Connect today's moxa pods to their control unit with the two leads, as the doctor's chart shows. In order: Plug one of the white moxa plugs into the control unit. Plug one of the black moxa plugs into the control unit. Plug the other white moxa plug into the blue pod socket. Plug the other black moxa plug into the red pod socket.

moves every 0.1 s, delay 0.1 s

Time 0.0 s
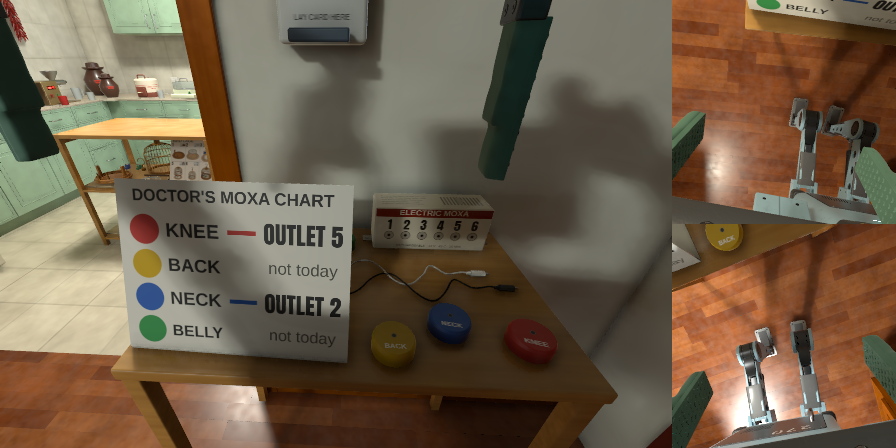C530 R542515289500600500598500483110e600498255 L443515298500600500598500483110e390485247 E510530

hold
B501499503
B505498512
B510497524
B514495536
B518493546
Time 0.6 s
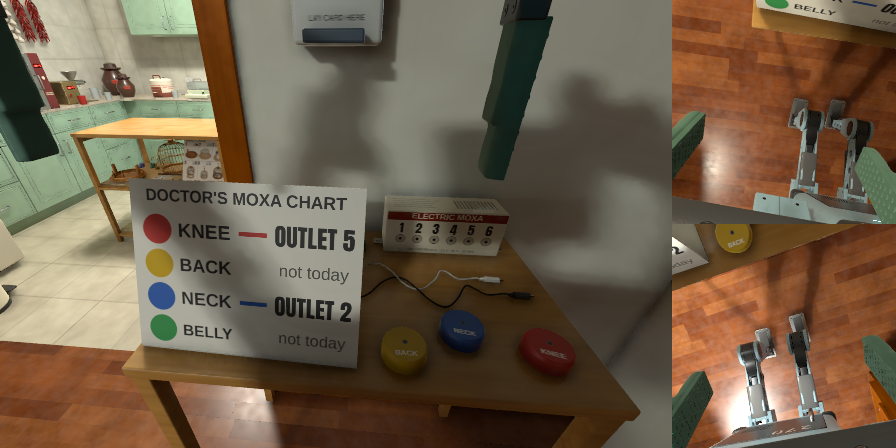C530 R542515289500600501598500483110e600498255 L443515298500600500598500483110e390485247 E510530

B523492555
B526491563
B529490570
B530490575
B531490578
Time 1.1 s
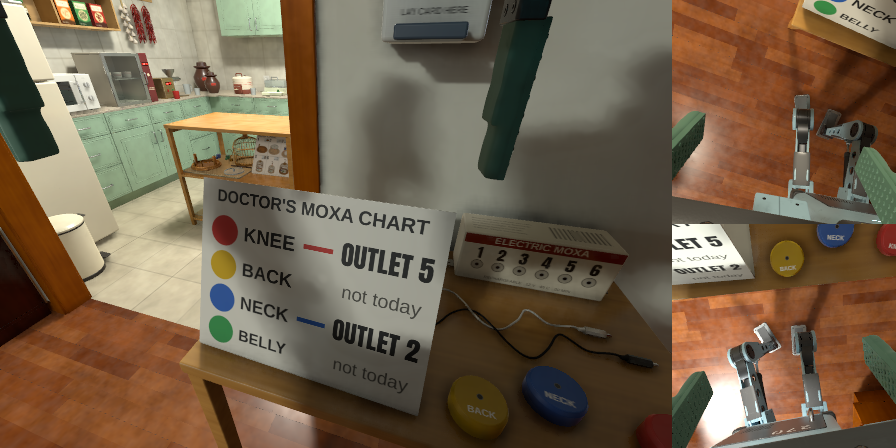C530 R542515289500600500598500483110e600498255 L443515298500600500598500483110e390485247 E510530

B531490577
B531489576
B530490573
B528491569
B525491562
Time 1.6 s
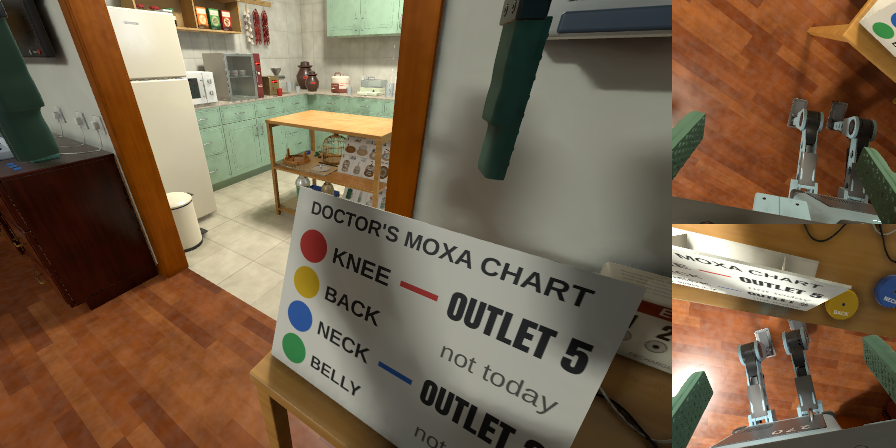C530 R542515289500600500598500483110e600498255 L443514298500600500598500483110e390485247 E510530

B521492553
B518494544
B513495534
B509497523
B504498510
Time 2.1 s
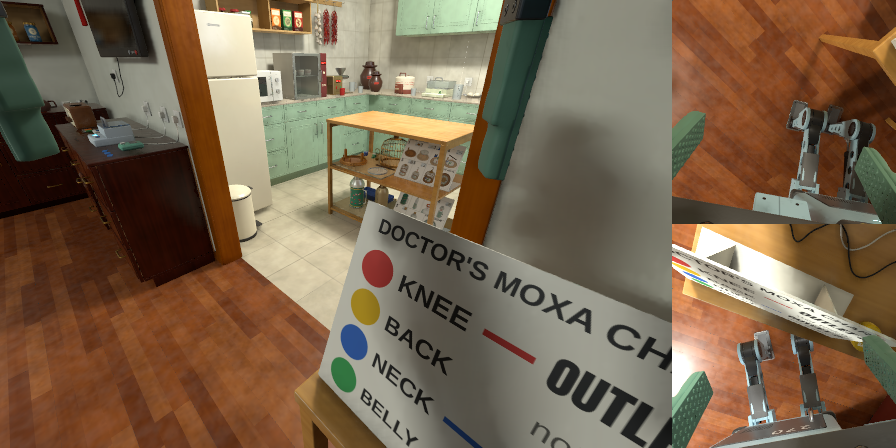C530 R542515289500600500598500483110e600498255 L443515298500600500598500483110e390485247 E510530

hold
hold
hold
hold
hold
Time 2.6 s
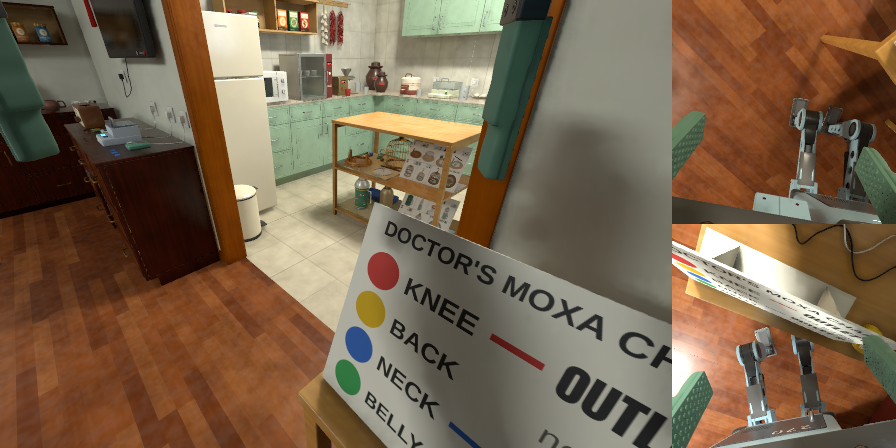C530 R542515289500600500598500483110e600498255 L443515298500600500598500483110e390485247 E510530

hold
hold
E488501
E463503
E430507
E397510
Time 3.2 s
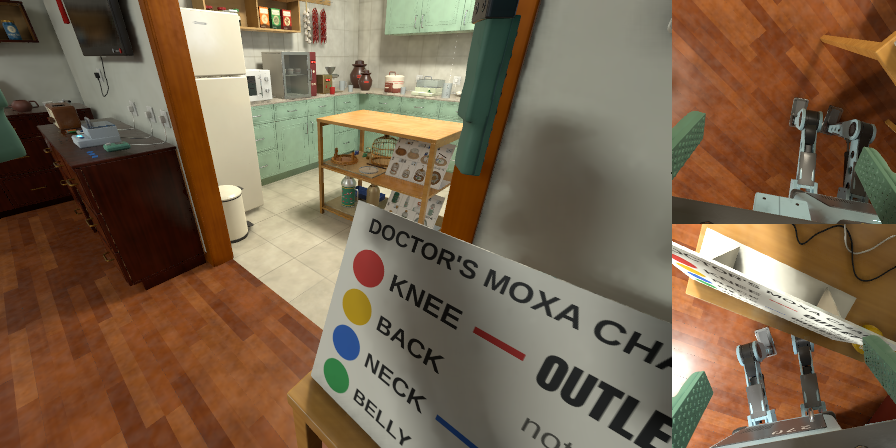C530 R534515293500600500600500495110e596498267 L434514290500600500600500495110e389485233 E503530

E372512
E357513
E355513
E366512
E388510
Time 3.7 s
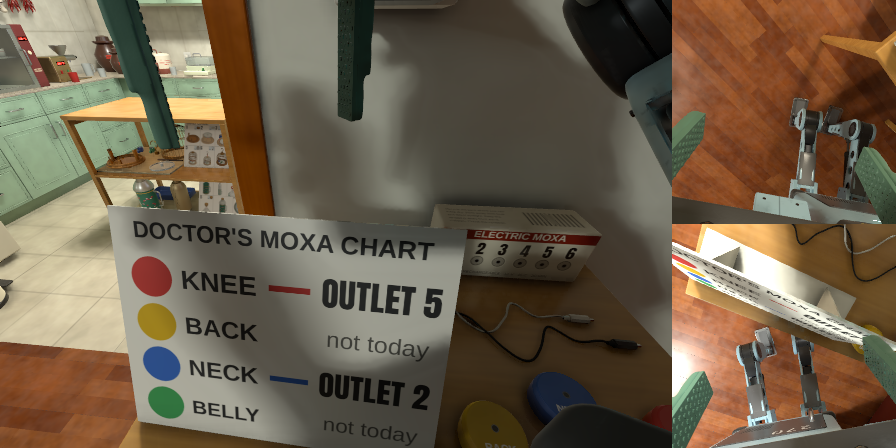C534 R484514297500600500578500563110e547496319 L411513229500600500578500562110e414484156 E461534

E421507
hold
hold
hold
hold
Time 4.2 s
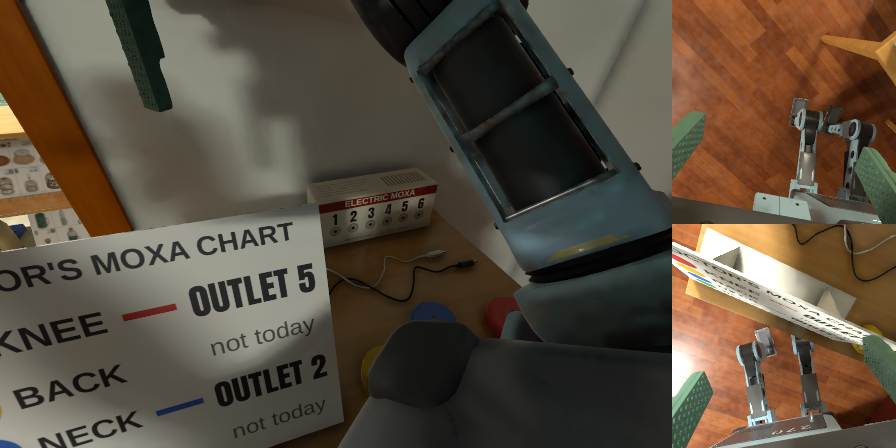C536 R466513290500600500558500581110e521496327 L414512204500600500558500581110e437483135 E446536

hold
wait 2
R495500509500498501460
R489501519501496502460e502502503
R482503530501493504460e502506506
R477505538501490505460e500510508
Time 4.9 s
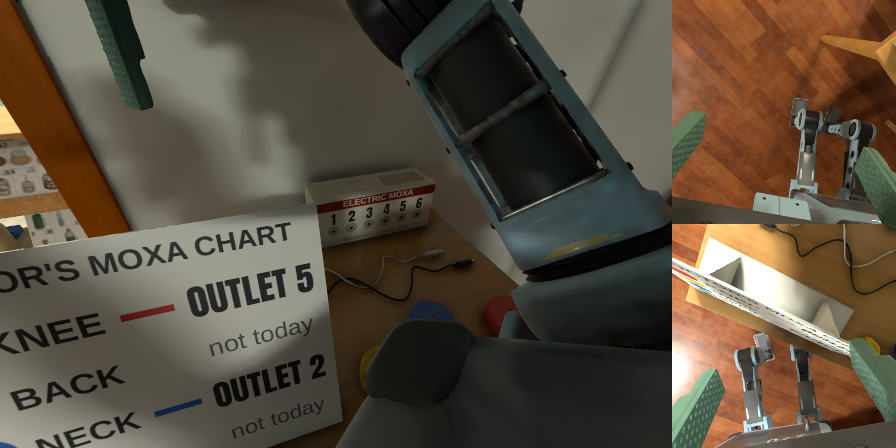C536 R461514297496600501553501585077e521497329 L414512204500600500558500581110e438483135 E446536

R473509542502488506460
R471514541502486508469
R471521537502485508500
R472527533502485509500
R473532526503484509500
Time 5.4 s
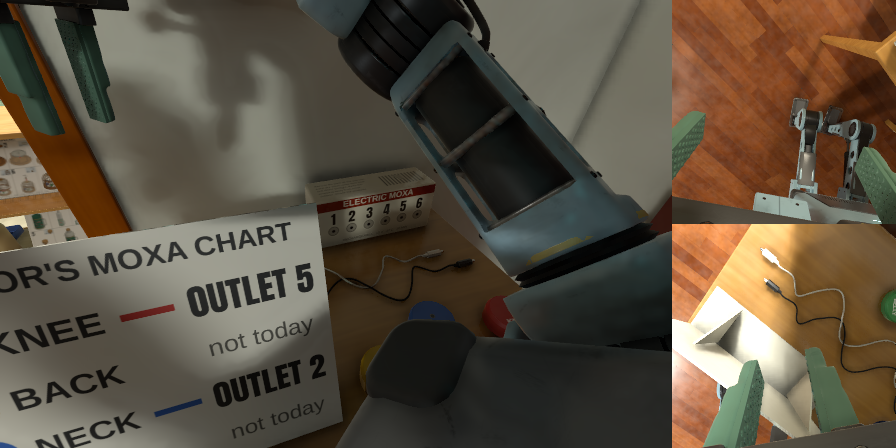C536 R446523318483599501529504596032e519507335 L414512204500600500558500581110e438483135 E446536

R475537519503484509500
R477542512502484509500e503524514
R479546508502485508500
R481548503502485508500
R483549500502486508500
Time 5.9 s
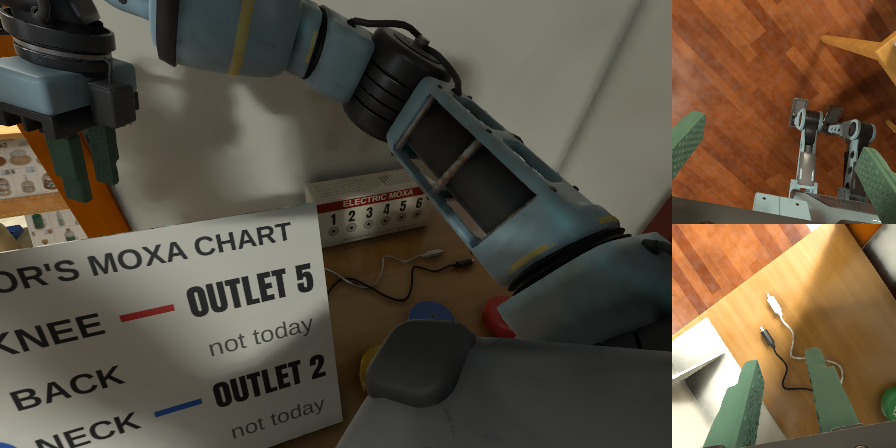C536 R434546324469595498500502600032e520522343 L414512204500600500558500581110e438483135 E446536

R485549497501489506500
R486550496500493504500
R487550494500497502500
R487549493
R488548492e493518499
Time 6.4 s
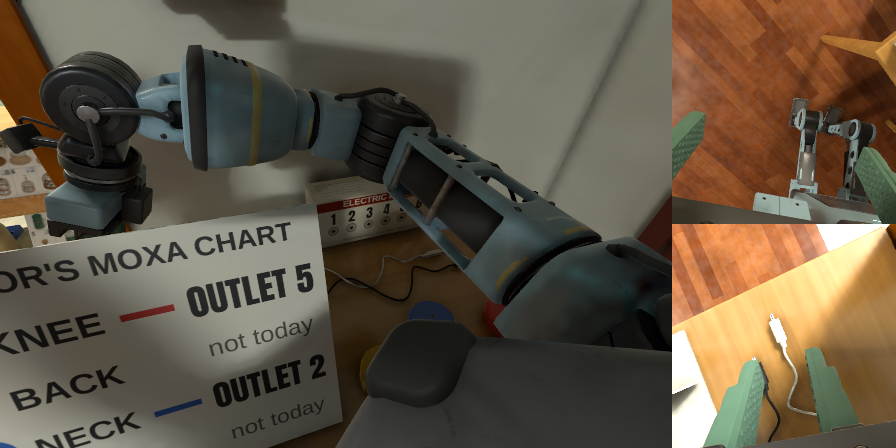C536 R426573322463593495488500599032e519537345 L414512204500600500558500581110e438483135 E446536

R489543493
R492532495
R494521497
R497510498
R499503499
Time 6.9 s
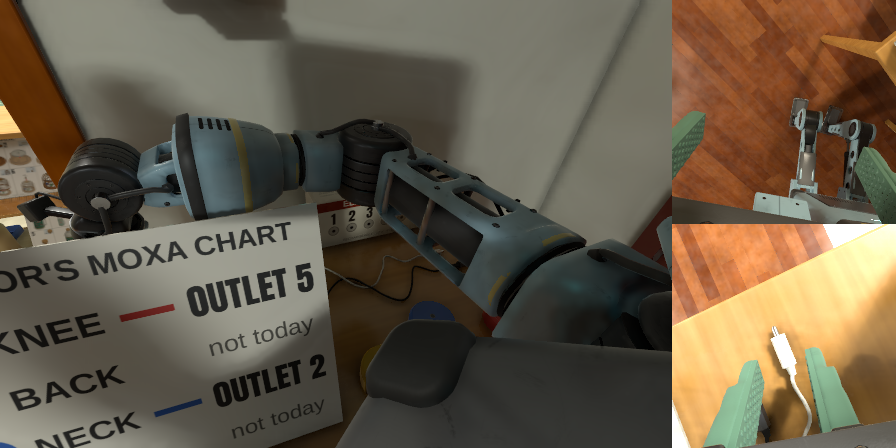C536 R422588319463593495488500599032e516543344 L414512204500600500558500581110e438483135 E446536

hold
hold
R499507500
R499513500
R498516499
R498514499
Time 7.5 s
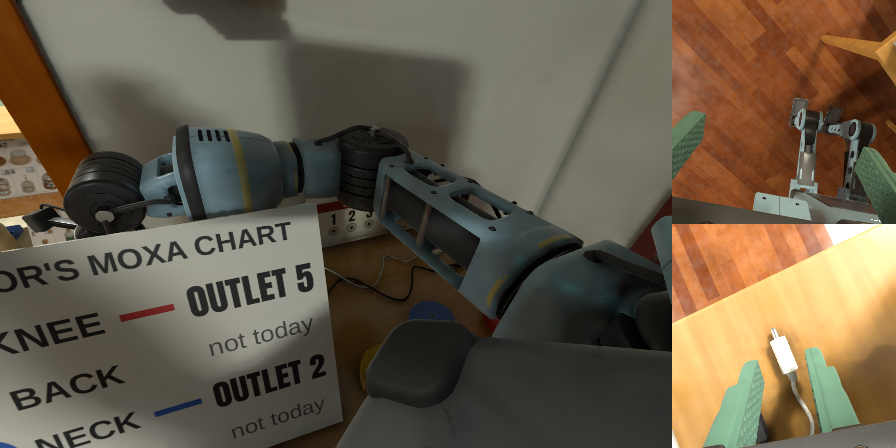C536 R422593319463593495488500599032e515545344 L414512204500600500558500581110e438483135 E446536

R497512499
R497510500
R498506500
hold
R500502500500500500468
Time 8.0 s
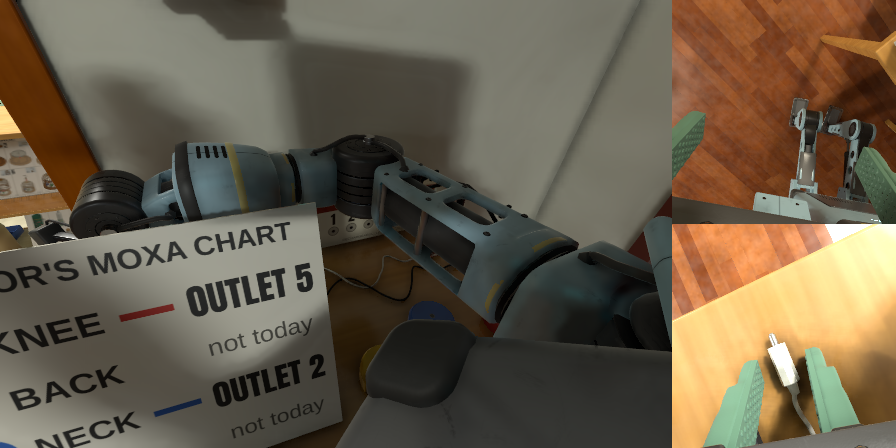C536 R421596319463593496488500599032e514547344 L414512204500600500558500581110e438483135 E446536

hold
R500502499
hold
hold
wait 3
R503493501
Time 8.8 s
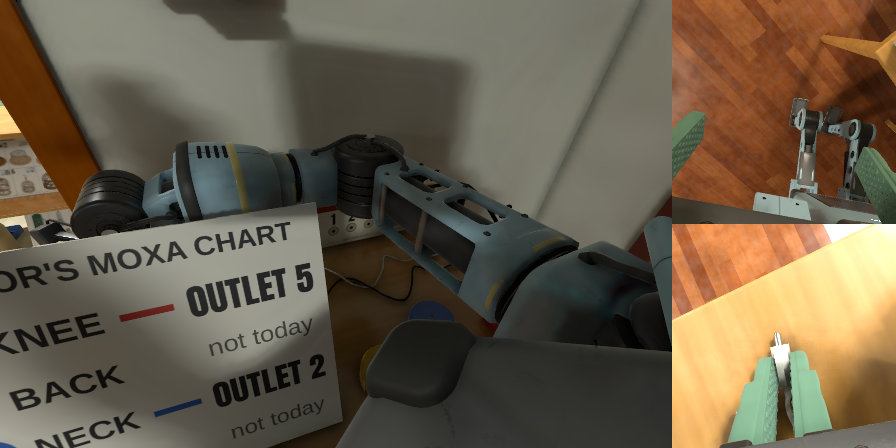C536 R421596319463593496488500599011e514547344 L414512204500600500558500581110e438483135 E446536

R508482503
R519470508
R530466511
R539469515
R545475517
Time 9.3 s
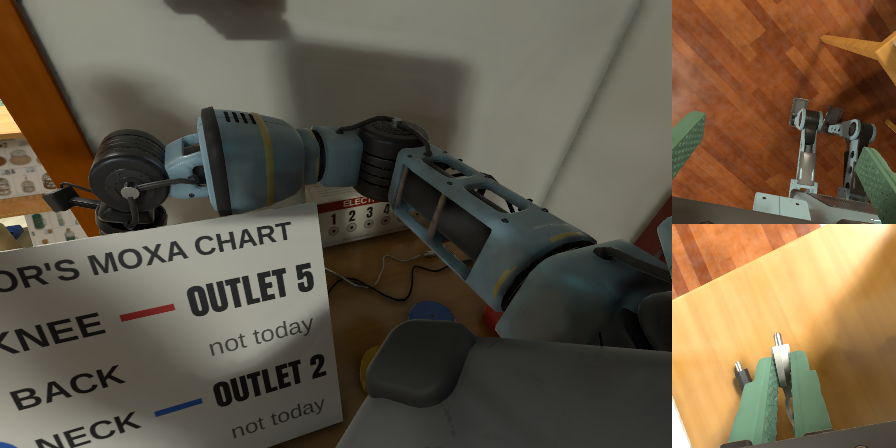C536 R433583324462593496488500599011e526541349 L414512204500600500558500581110e438483135 E446536

R548482518e549492513
R550486518500503499500e550495510
R551490518500509499500e552496507
R551493519500514499500
R550497518499517499500
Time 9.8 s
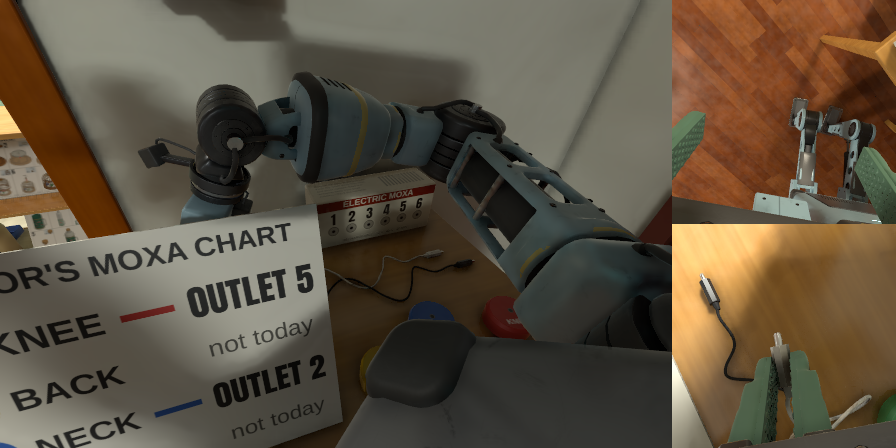C536 R460576333462593500500500600011e553539353 L414512204500600500558500581110e438483135 E446536

R549498518500519500500
R548500519500520500500
R546501518500519499500
R544503517500519499500
R542505516500519499500
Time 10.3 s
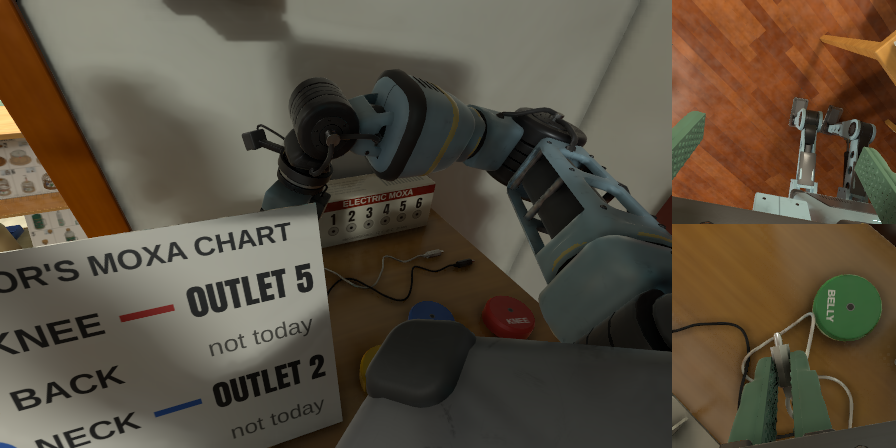C536 R485576343465593513535500594011e578541350 L414512204500600500558500581110e438483135 E446536

R540506515500519500500
R537507515500519500500
R534508514500519499500
R530509513500519499500
R526509512500518500500
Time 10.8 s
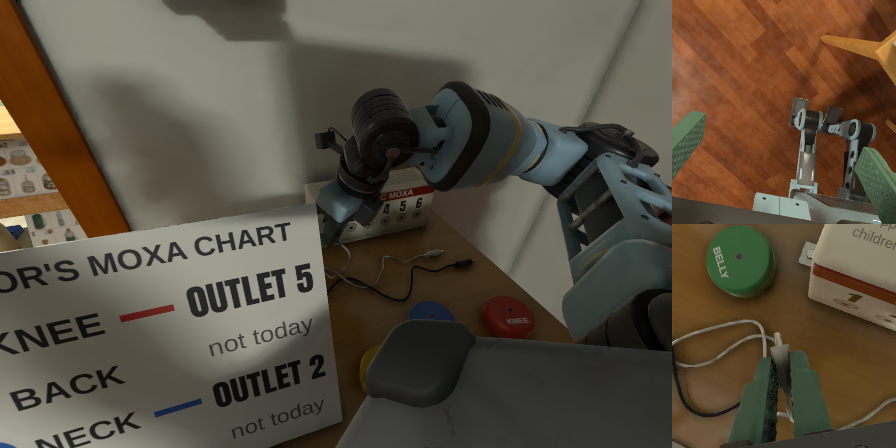C536 R505580350472593525566500575011e595544343 L414512204500600500558500581110e438483135 E446536

R524510511500518500500
R520510510500519500500
R515510510500519500500
R511511510500519499500
R509510510500518499500
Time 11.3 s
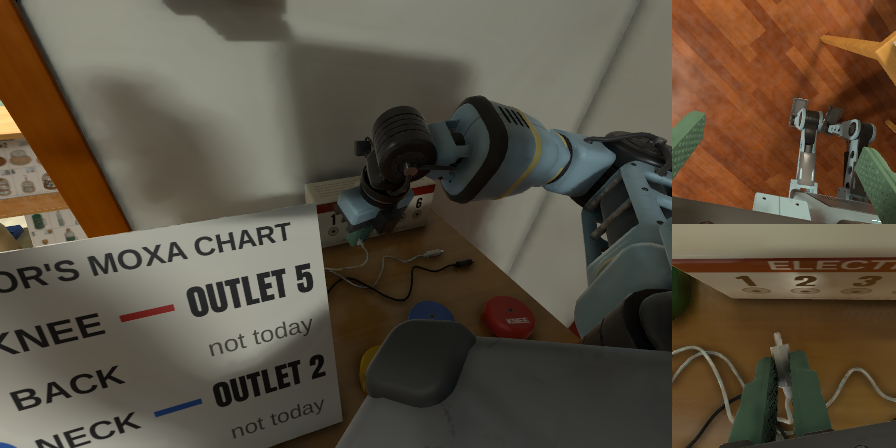C536 R515585356482593533588500547011e600545340 L414512204500600500558500581110e438483135 E446536

R505510510500514500500
R502509511500510500500
R500505507500505500500
R500501502500502500500
R500500500
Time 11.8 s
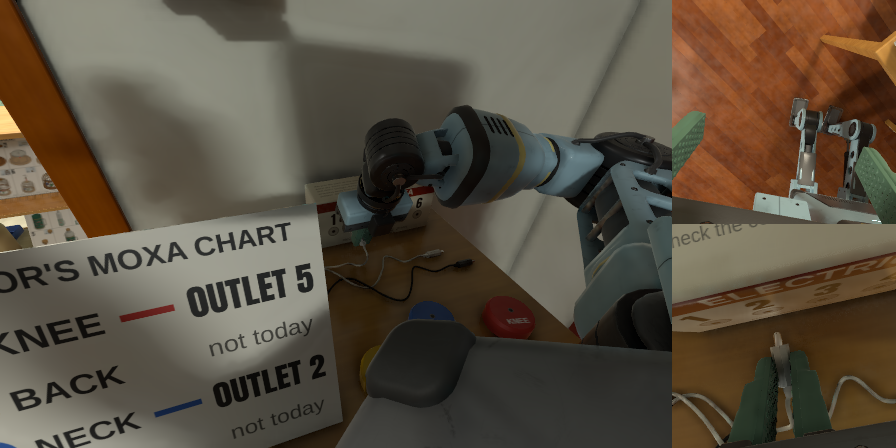C536 R516589360488593535595500532011e599546341 L414512204500600500558500581110e438483135 E446536

hold
R499500500
R497499503501500500500
R495499506
R496499507501500500500
R497500508
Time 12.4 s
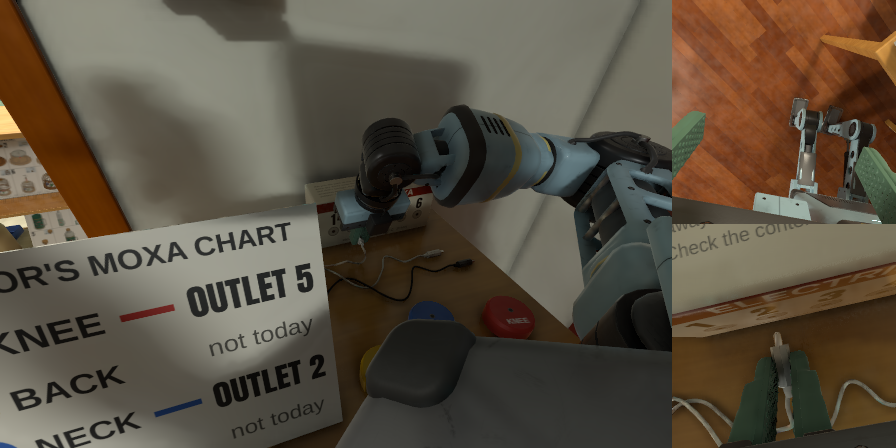C536 R515588362488592536595500532011e597546342 L414512204500600500558500581110e438483135 E446536

R497500508
R497500508
R497500509
R496500510
R496500512501500501500
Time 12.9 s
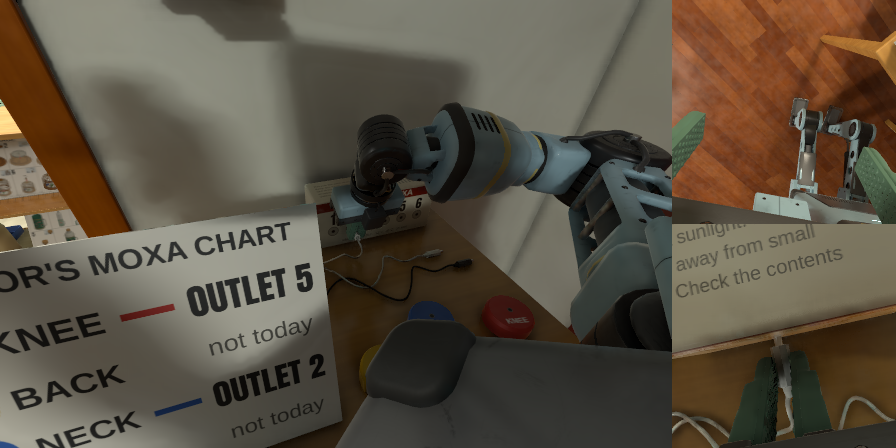C536 R514588365488593536595499532011e596546343 L414512204500600500558500581110e437483135 E446536

R495501513
hold
hold
hold
R498500507
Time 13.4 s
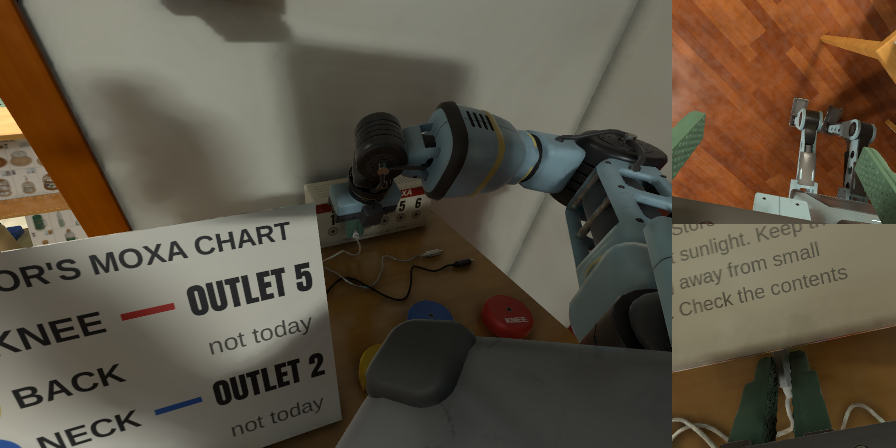C536 R513588367489593535595499532011e595546344 L414512204500600500558500581110e437483135 E446536

R498500504
R499500501
R500500499
hold
hold
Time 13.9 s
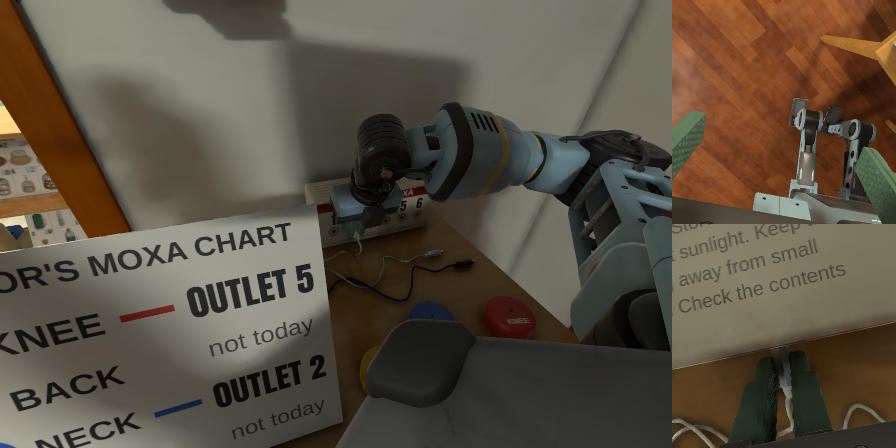C536 R514588366488592537595500532011e596546342 L414512204500600500558500581110e438483135 E446536

hold
R500500499500500500517
hold
hold
hold
R501494498
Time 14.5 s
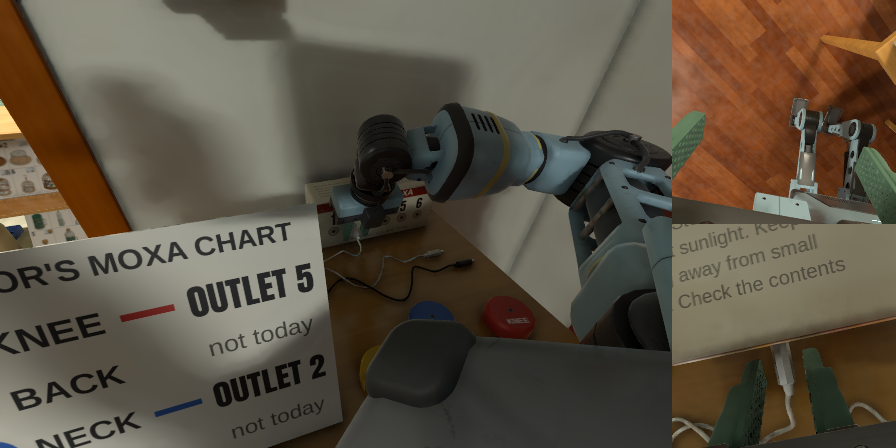C536 R514588366488592537595500532028e596546342 L414512204500600500558500581110e438483135 E446536

R502485495
R501476492500499500538
R500471490500498500500
R497474489500493500500
R492482490500487500500
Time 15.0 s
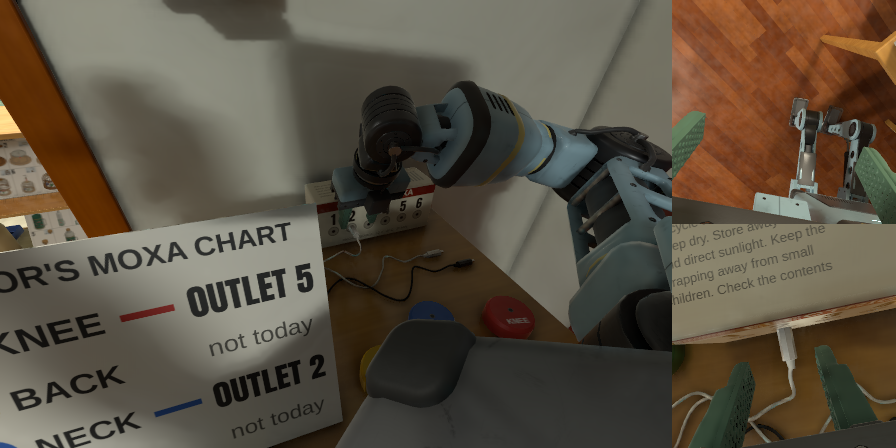C536 R514577361486592536593500537060e596544343 L414512204500600500558500581110e438483135 E446536

R488489490500483500500
R483493490500481500500
R480494489500481500500
R477495488499481500500
R474497486499481500500e483494508 Le500500500
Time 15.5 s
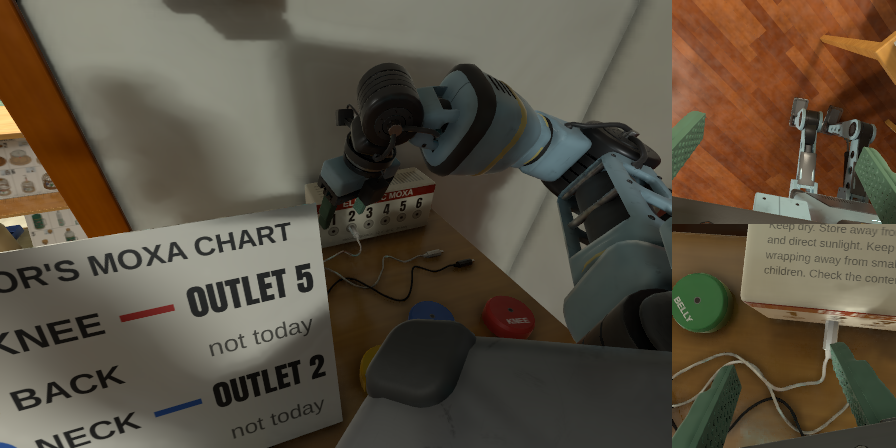C536 R504572355475592529575500566066e591544345 L414512204500600500558500581110e438483135 E446536

R471499485500481500500e480493508
R469499485500482500500e478494509
R468502484500481500500
R466502483500481500500
R465504482500482500500
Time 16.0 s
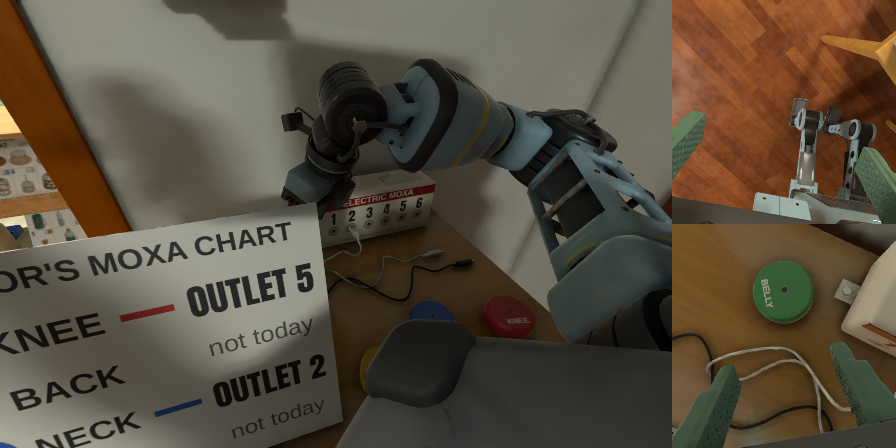C536 R487572347467593518547500588066e578541350 L414512204500600500558500581110e438483135 E446536

R463505481500481500500
R463506481500481500500
R463506480499481500500e465497505
R463508479499481500500e466497504
R462509479500481501500
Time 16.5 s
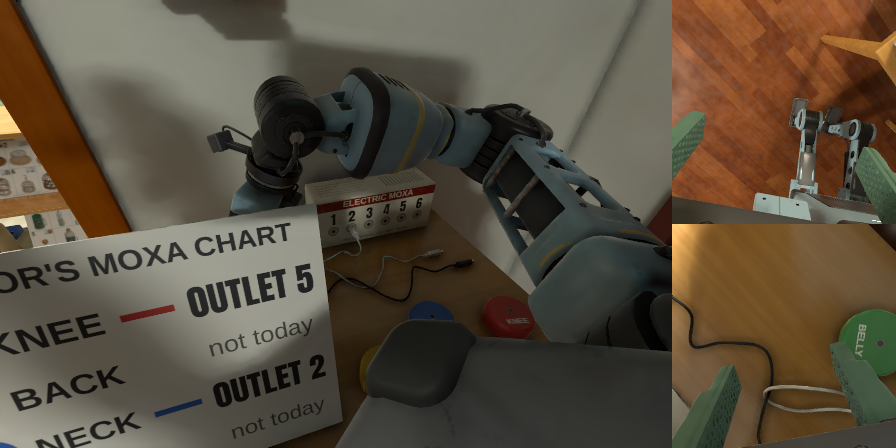C536 R467575336463593505513500599066e560539353 L414512204500600500558500581110e438483135 E446536

R463510479500482501500
R462511478500484500500
R461514476500487500500
R460515475500491501500
R461516476e458503491
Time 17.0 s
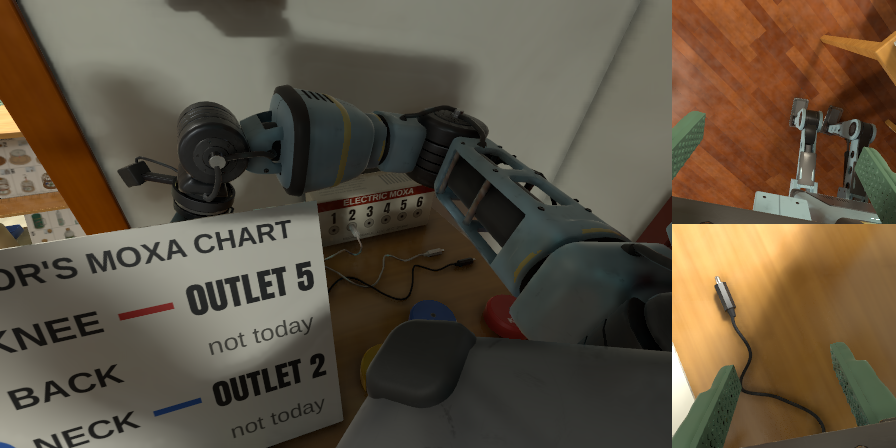C536 R446581324463593495486500599066e538541352 L414512204500600500558500581110e438483135 E446536

R466514479e463501490
R476510484
R487507491
R495503497
R499500499500500500500
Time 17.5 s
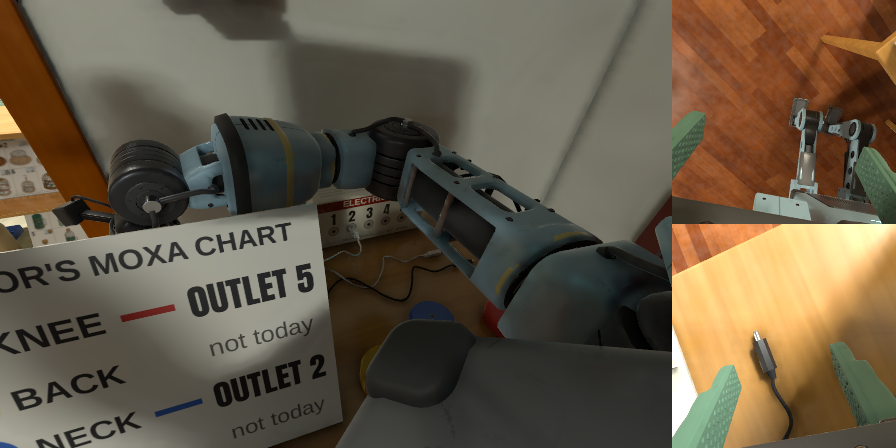C536 R434587317463593494486500599066e526543349 L414512204500600500558500581110e438483135 E446536

hold
hold
R499508500
R497515499
R496517499
R496514499
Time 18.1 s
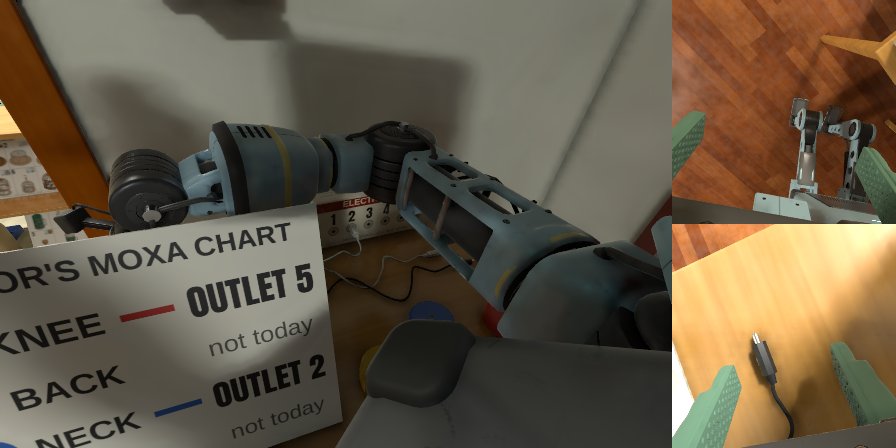C536 R433591317463593494486500599066e524545348 L414512204500600500558500581110e438483135 E446536

R497513500
R497511500
R498506500
hold
hold
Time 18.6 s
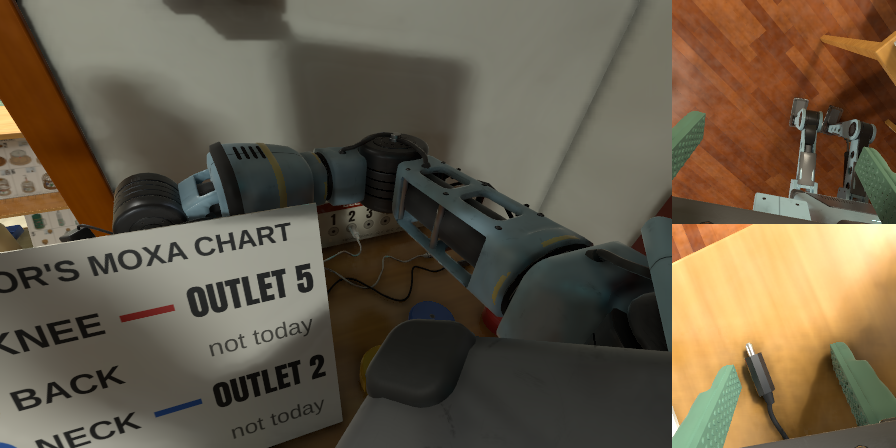C536 R432596317463593494486500599066e523548348 L414512204500600500558500581110e438483135 E446536

R501501500500500500460
R501501500500500500460
R500500499500500500460
R500500499500500500460
R500500499500500500468
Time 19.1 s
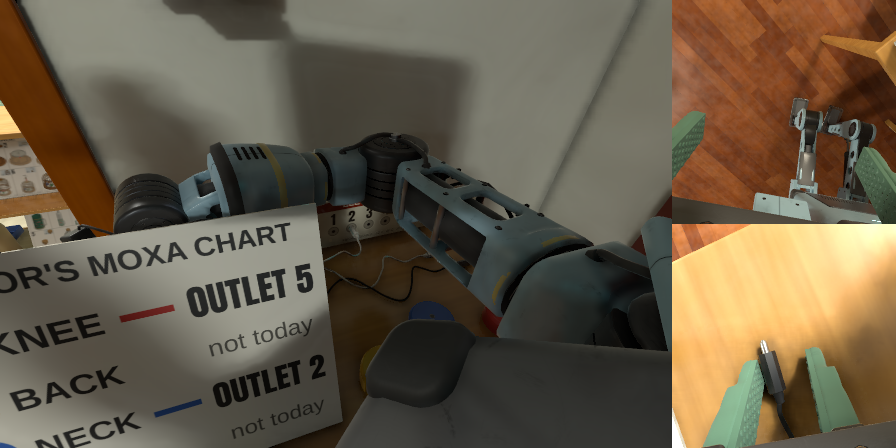C536 R432597316463593495486500599018e523548348 L414512204500600500558500581110e438483135 E446536

hold
hold
hold
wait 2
R503491503
R508481507
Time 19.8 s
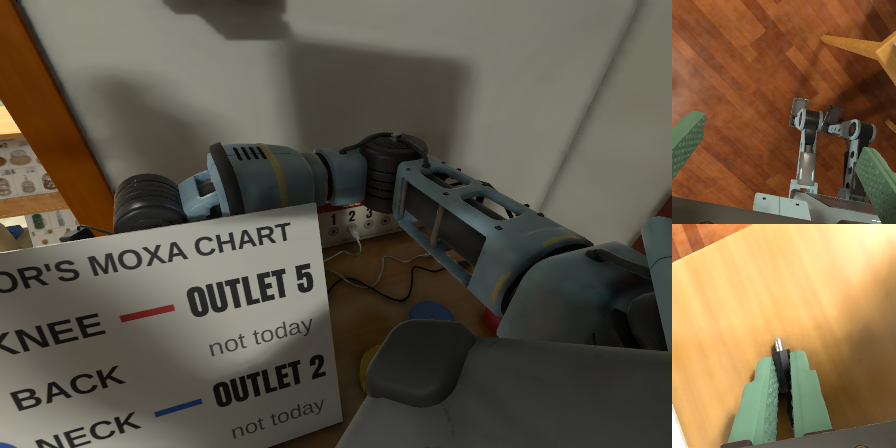C536 R432596316463593495486500599011e524547348 L414512204500600500558500581110e438483135 E446536

R517471513
R527468518
R537471521500501500500
R543477522500504499500e545488509
R546483523500509499500
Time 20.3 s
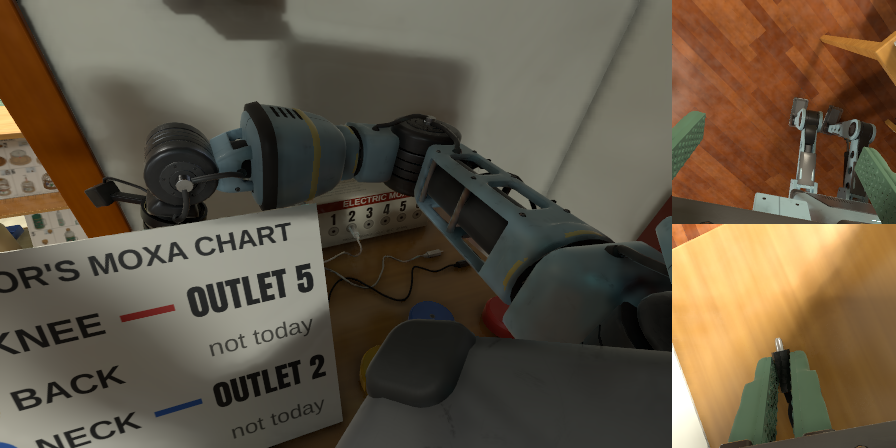C536 R446582325462592496487500599011e541541353 L414512204500600500558500581110e438483135 E446536

R547486523500513499500
R549490522499515499500
R550493522499516500500
R551495522500516500500
R551496521500515499500
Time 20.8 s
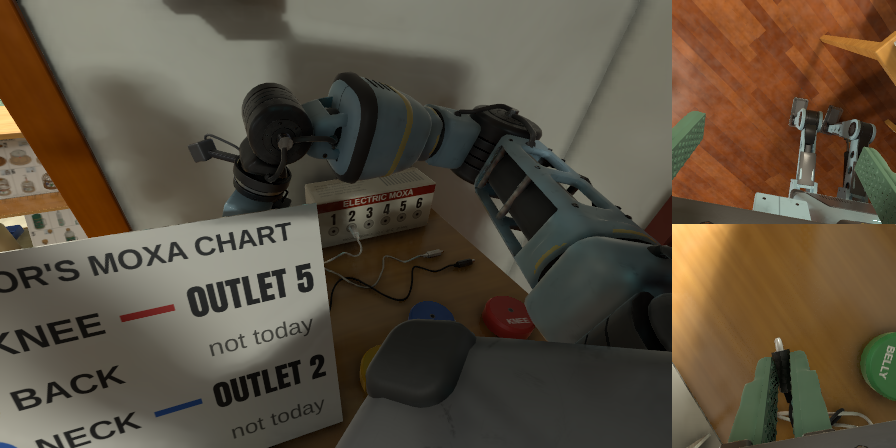C536 R473576337462592505513500599011e569541352 L414512204500600500558500581110e438483135 E446536

R551497520500515499500
R552499520500516499500
R552501520500516500500
R552503519500516500500
R552504519500517499500
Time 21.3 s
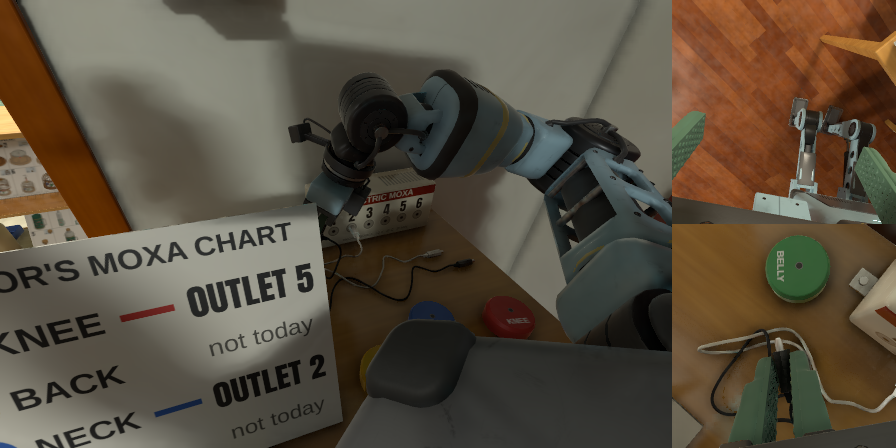C536 R501575347465592515541500591011e596544342 L414512204500600500558500581110e438483135 E446536

R552505519500518499500e543509471
R549507518500518500500e538510470
R546509516500518500500e534509470
R542510515500518499500e526508474
R537511515500519499500
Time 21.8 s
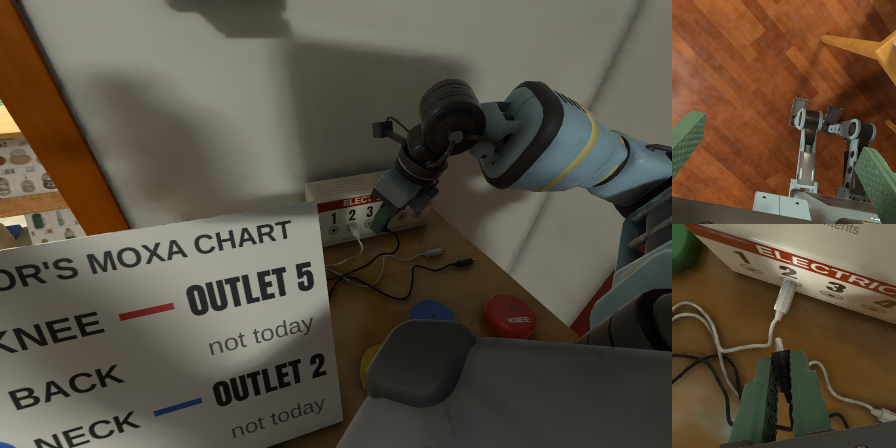C536 R527579357472593526569501572011e616549326 L414512204500600500558500581110e438483135 E446536

R530511514500519499500
R525511513500519500500
R519512513500519500500
R513511513500518500500
R507511512500514499500
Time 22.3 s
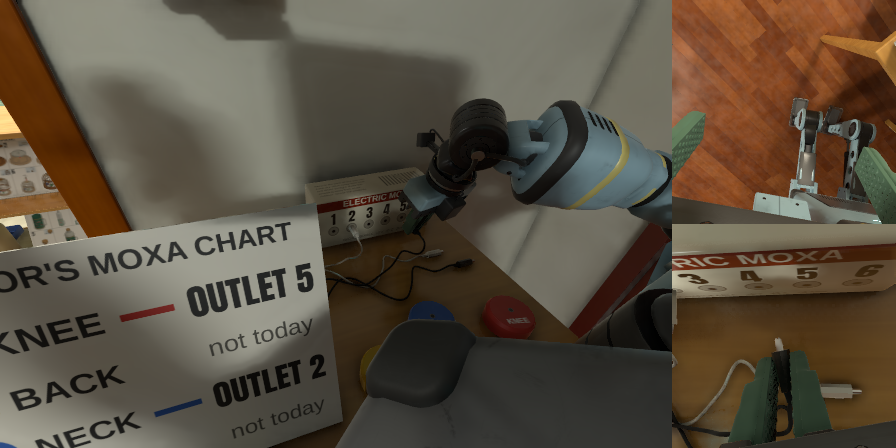C536 R541585364483593533590501544011e621549320 L414512204500600500558500581110e438483135 E446536

R503509511500509499500
R501506507501505500500
R500502503
hold
hold
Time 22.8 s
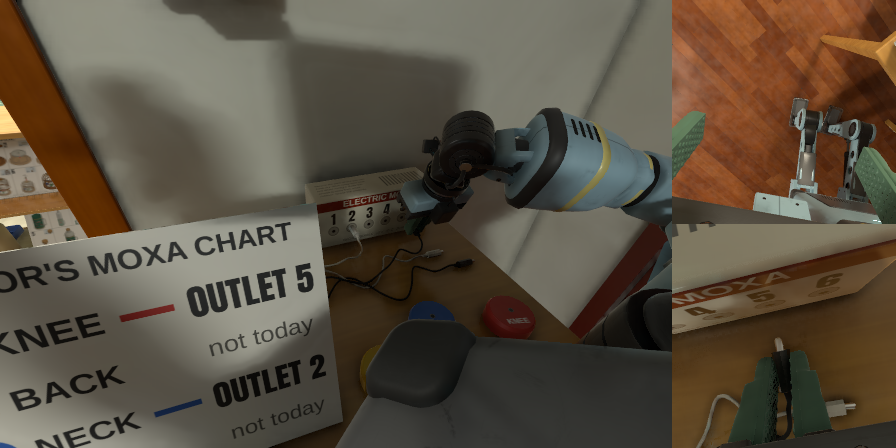C536 R543588368488593536595500532011e620548321 L414512204500600500558500581110e438483135 E446536

R498499505
R496499509501500500500
R495500510e495503507
R496500509
R497500509
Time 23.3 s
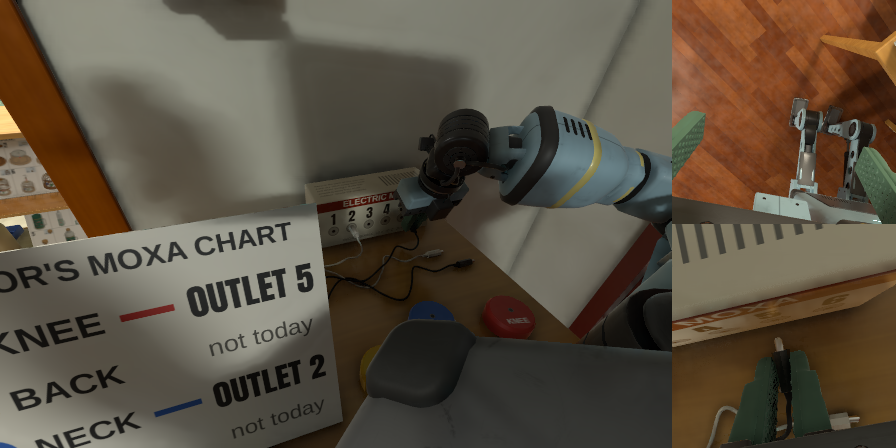C536 R541588371488592536595500532011e618549324 L414512204500600500558500581110e438483135 E446536

R497500509
R497500509
R496500509501500501500
R496500510
R496500512
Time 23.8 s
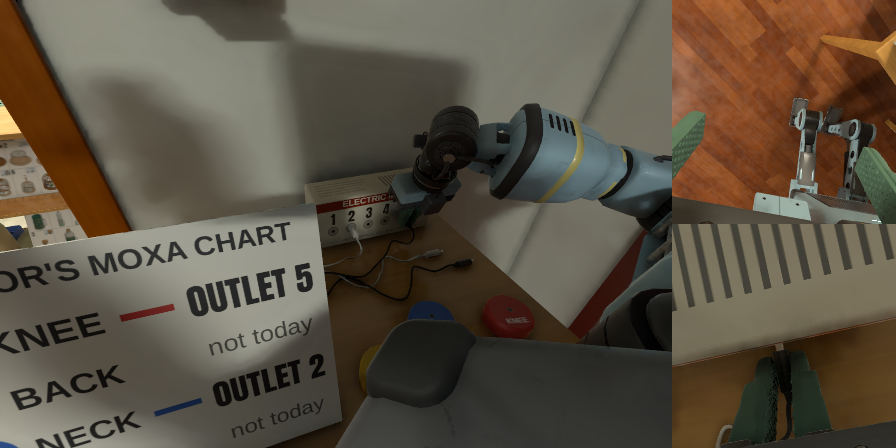C536 R540588375488593535595500532011e616548327 L414512204500600500558500581110e437483135 E446536

R496500511
R497499508
hold
hold
R498498503
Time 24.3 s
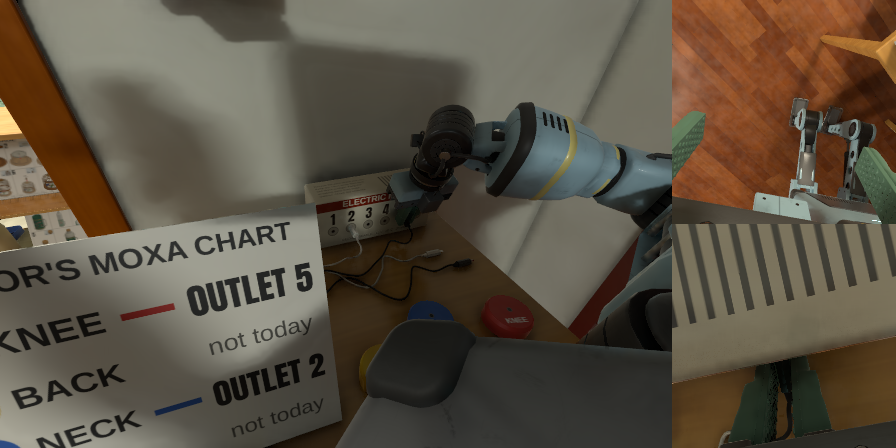C536 R540588376489593534595500532011e615548327 L414512204500600500558500581110e437483135 E446536

R500498499
R500498498
hold
hold
R499498499500500500517
